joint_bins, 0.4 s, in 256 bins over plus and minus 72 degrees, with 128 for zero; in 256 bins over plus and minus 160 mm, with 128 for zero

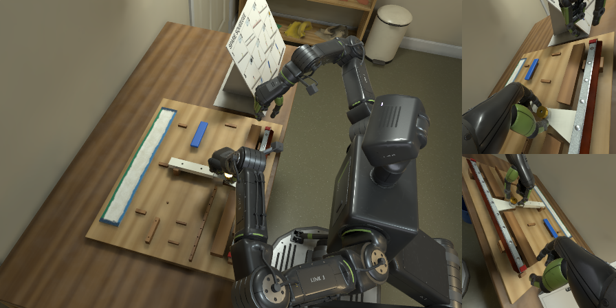R joints 124 69 -87 126 -76 77 -152, 367 -205 85, -1 1 -100, 84 55 0, 18, tips 15 24 124, 16 70 125, 6 43 74, -10 40 66, -21 39 60. L joints 122 37 -96 113 96 -62 38, 426 36 63, 0 0 -100, -74 67 0, 16, tips 16 -25 124, 15 -69 125, 7 -44 70, -10 -41 61, -21 -39 57. Torso joints 198. Base. Camera 289 621 945, 13 -59 -79, -96 -27 4

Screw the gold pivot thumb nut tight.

128 128 128 128 128 128 128 46 128 128 128 128 128 128 128 128 128 128 128 128 128 128 128 145 104 116 127 120 95 219 44 128 128 128 128 128 128 127 128 130 128 128 129 128 128 129 128 128 128 128
